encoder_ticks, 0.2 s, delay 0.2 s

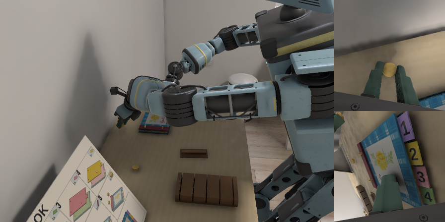R joints 84 51 -87 87 -47 40 8, 520 -163 828, 12 82 -56, -7 -56 -83, 0. L joints 102 4 -101 60 -115 51 43, 662 -25 842, 46 -19 -87, -40 -92 -1, 21. Torso joints 439. Base. Camera 270 978 1537, 17 -84 -52, -98 -19 -2
3001,2626,1054,3040,1508,2502,2142,0,3210,2095,898,2726,745,2628,2542,21,439,0,0,2048

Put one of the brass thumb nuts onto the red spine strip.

3001,2625,1050,3037,1503,2501,2144,0,3259,2166,895,2966,681,2717,2707,0,439,0,0,2048
